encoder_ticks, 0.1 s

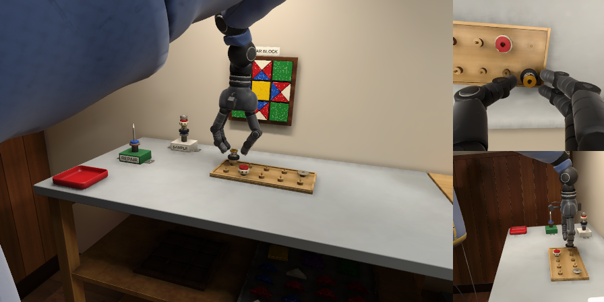R joints 118 10 -117 92 -66 27 62, 786 67 68, -2 3 -100, -33 94 3, 37, tips 0 -31 177, 15 29 178, -15 29 178. Torso joints 464. Camera 105 -457 331, 74 60 -31, 64 -77 3
3385,2167,714,3096,1303,2357,2750,37,0,-31,177,15,29,178,-15,29,178,464

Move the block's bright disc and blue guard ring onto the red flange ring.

3406,2163,725,3092,1288,2381,2749,37,0,-31,177,15,28,178,-15,29,178,464
